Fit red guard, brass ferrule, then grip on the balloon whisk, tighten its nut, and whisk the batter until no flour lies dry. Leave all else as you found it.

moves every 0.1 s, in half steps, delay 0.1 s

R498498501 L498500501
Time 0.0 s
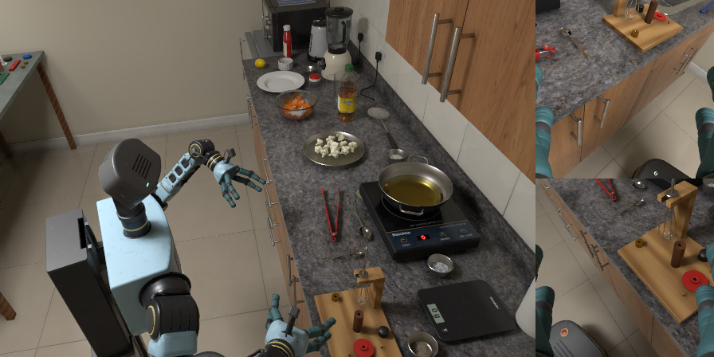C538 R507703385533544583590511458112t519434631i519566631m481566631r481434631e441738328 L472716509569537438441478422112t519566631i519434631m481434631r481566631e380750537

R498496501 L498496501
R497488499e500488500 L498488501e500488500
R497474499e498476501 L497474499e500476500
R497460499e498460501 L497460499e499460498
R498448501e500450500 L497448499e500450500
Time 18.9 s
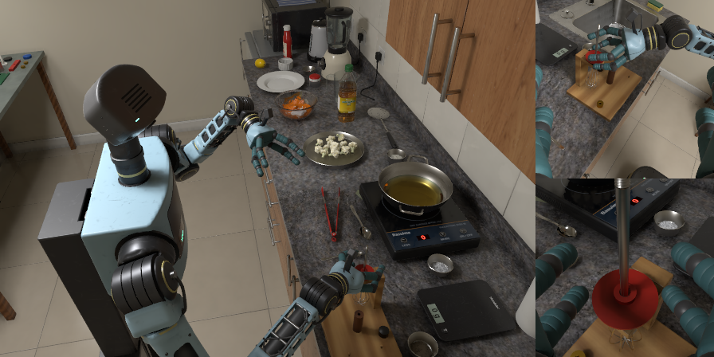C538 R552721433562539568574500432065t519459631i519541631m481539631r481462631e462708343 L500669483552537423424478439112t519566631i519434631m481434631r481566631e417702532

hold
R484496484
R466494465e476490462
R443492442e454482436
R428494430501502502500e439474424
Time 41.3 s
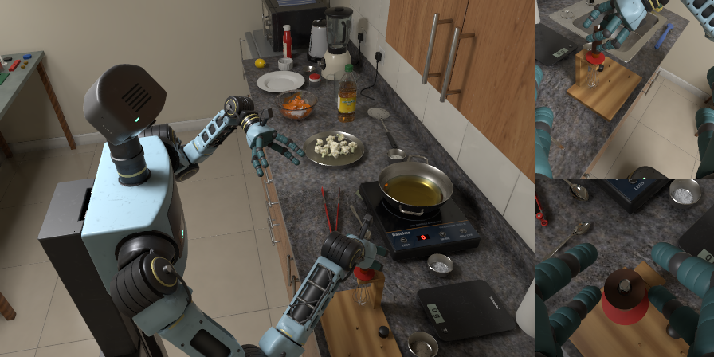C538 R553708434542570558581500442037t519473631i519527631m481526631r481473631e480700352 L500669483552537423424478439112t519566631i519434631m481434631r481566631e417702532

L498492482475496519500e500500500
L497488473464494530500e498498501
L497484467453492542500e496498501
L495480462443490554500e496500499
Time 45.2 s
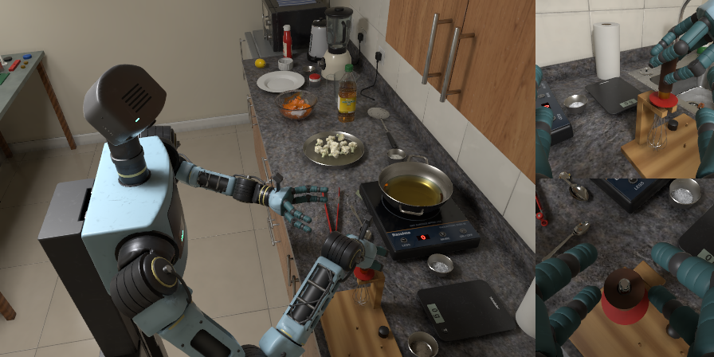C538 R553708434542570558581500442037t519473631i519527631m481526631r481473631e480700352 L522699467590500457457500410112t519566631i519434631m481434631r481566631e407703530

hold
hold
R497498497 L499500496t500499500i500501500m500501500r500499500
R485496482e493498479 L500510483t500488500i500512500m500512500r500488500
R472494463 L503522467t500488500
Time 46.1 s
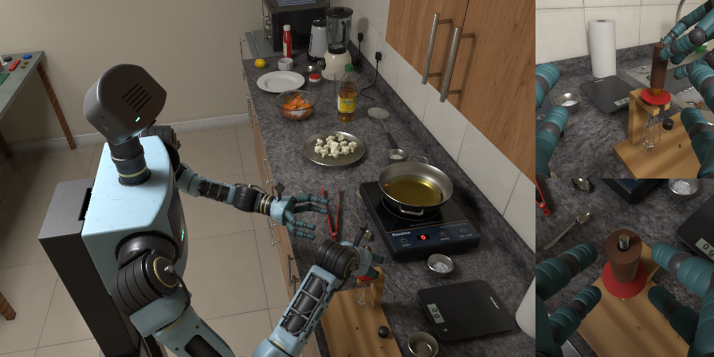C538 R548707427541570559582500443037t519473631i519527631m481526631r481473631e476700344 L523704460590500457457500410087t519551631i519448631m481448631r481552631e408709523

R510530445465434504500 L509548425t500489500i500511500m500511500r500489500
R526544448455412503500 L507538442t500489500i500511500m500511500r500489500
R536552447446396504500 L503524467t500494500i500511500m500511500r500489500
R537556449444388503500 Lt500495500i500505500m500504500r500495500
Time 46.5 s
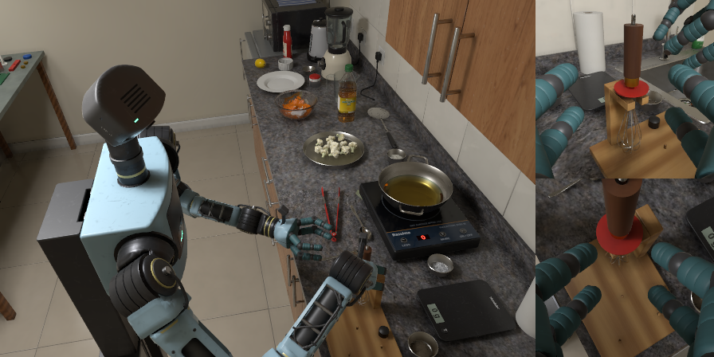C538 R547711417522580556596493471037t519473631i519527631m481526631r481473631e480694340 L525712447590500457457500410059t519537631i519461632m481461632r481539632e409716509

R535556454446382498500 L496502495i500505500m500505500r500495500
R531560461449378493500 Lt500492498i500510498m500510498r500490498
R528562471456376484500 Lt500499499i500502499m500502499r500498499
R524564479463374479500 Lt500501500m500500499
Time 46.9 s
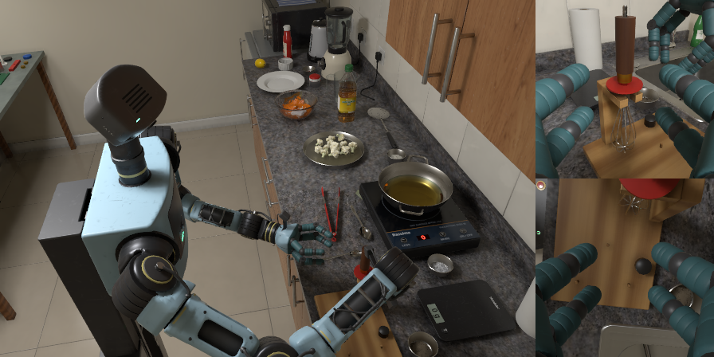C538 R553722409492594534593494537037t519473631i519527631m481526631r481473631e493683350 L526714445590500457457500410045t519530631i519469631m481469631r481531631e409716506

R521566488472374474500 Lm500498501
R520570495477372472500
R517576505481378471500
R512582511484388474500
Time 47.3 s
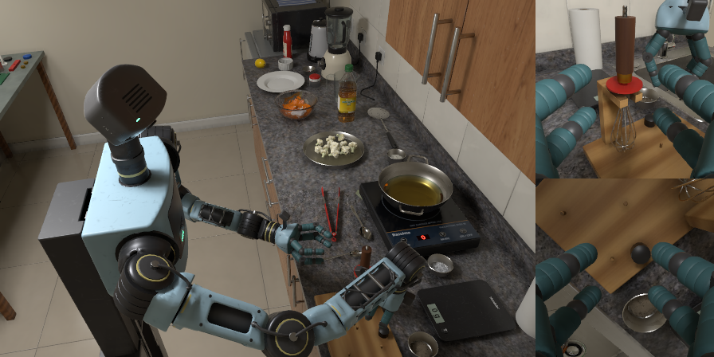C538 R557733406489599510545496589037t519473631i519527631m481526631r481473631e498679360 L526714445590500457457500410046t519531631i519469631m481469631r481531631e409716506

R504578518489420481500
R497566522494454489500
R495544517
R495522510
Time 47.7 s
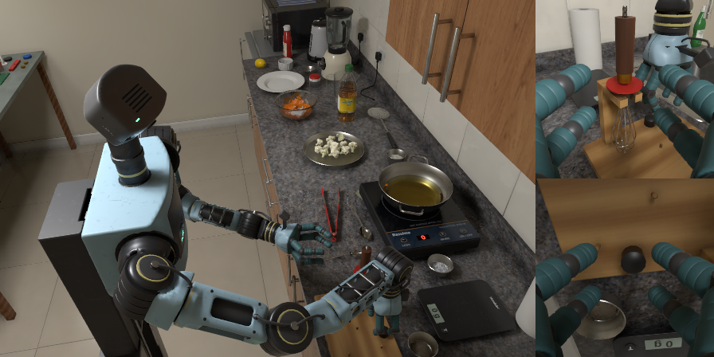C538 R559746407498600500495500600037t519473631i519527631m481526631r481473631e497681365 L526714445590500457457500410046t519531631i519469631m481469632r481531631e409716506

hold
hold
hold
R498518501 L516500492
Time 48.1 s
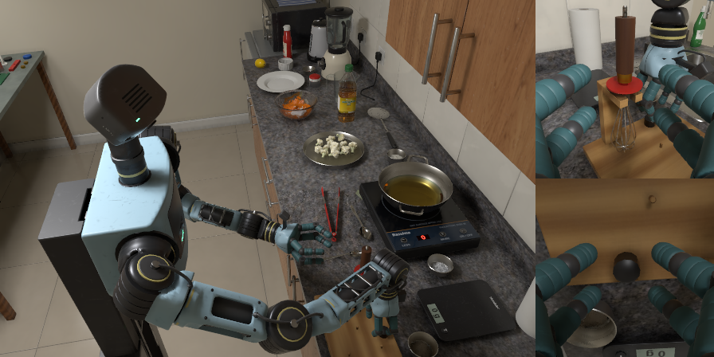C538 R559749409499600500492500600037t519473631i519527631m481526631r481473631e497682366 L526714445590500457457500410046t519531631i519469631m481469632r481531631e409716506

R499538503501500497500 L538500482
R499550503 L563498469
R499550503 L579498459
R500542500 L582498456
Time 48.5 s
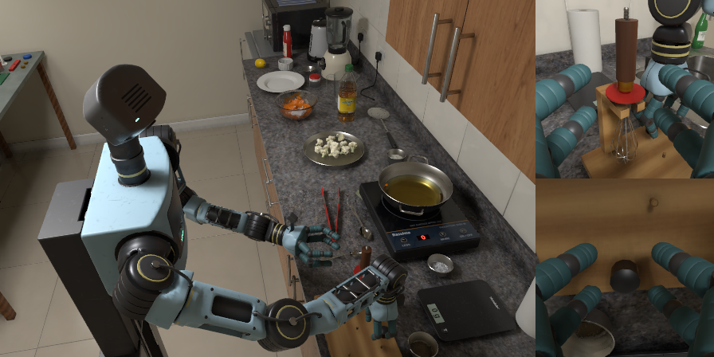C538 R559754409500600500492500600037t519473631i519527631m481526631r481473631e496684368 L533714442590500457457500410046t519531631i519469631m481469632r481531631e415717504

R497532499t500504500i500495500m500496500r500505500 L577498460
R496518499 L563498467
R496508499t500504500i500495500r500505500 L546498475
Rt500504500i500495500m500496500r500505500 L536498481
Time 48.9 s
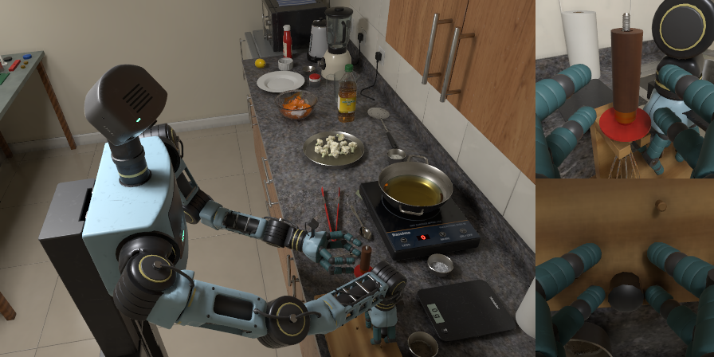C538 R559760409500600500492500600030t519477631i519523631m481523631r481477631e495685371 L545714435590500457457500410046t519531631i519469631m481469632r481531631e428718498

Rt500504500i500495500r500505500 L528498484
Rt500504500m500496500 L519498489
Rt500501501i500499500m500501501r500501500
Rt500505499i500491497m500491498r500510497
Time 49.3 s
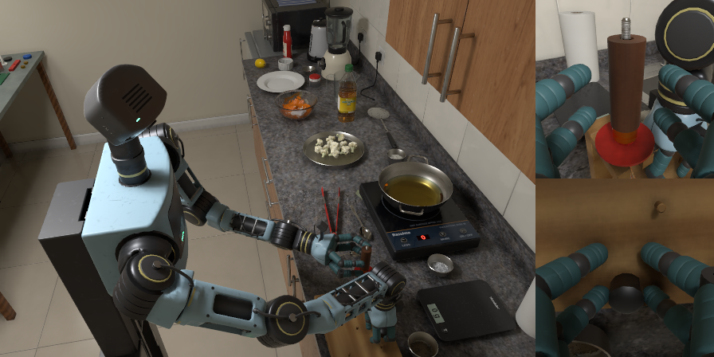C538 R559760409500600500492500600021t519481631i519519631m481521631r481480631e495685371 L550714433590500457457500410046t519531631i519469631m481469632r481531631e433717495

Rt500511496i500481492m500480493r500520492 Lt500494500i500505501m500507500r500495501
Rt500511495i500481492m500480492r500520491 Lt500488500i500511501m500513500r500489501
Rt500497501i500506502m500497500r500500501 Lt500488500i500512500m500513499r500488500
Lt500489500i500512500m500506500r500488500
